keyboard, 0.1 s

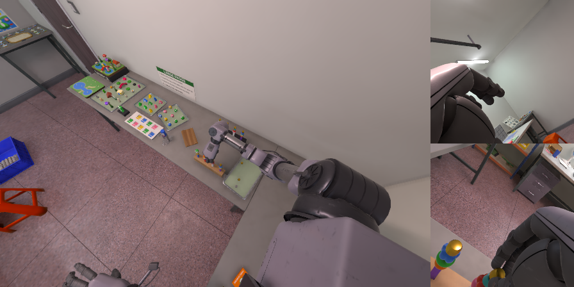R -16 819 359, 0 100 0, -55 0 -83, 9, tips 15 35 124, 22 59 125, 5 58 125, -11 40 63, -27 37 56. L -379 599 -125, -77 61 20, 58 79 -19, 96, tips 15 12 123, 26 -105 124, 5 -106 125, -16 -106 122, -40 -102 103. Base. Camera 983, 0 87 50, 100 0 0

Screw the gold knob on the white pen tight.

R> e11 x9 index 0 -1 0 ring 0 0 -2 little 0 0 -1
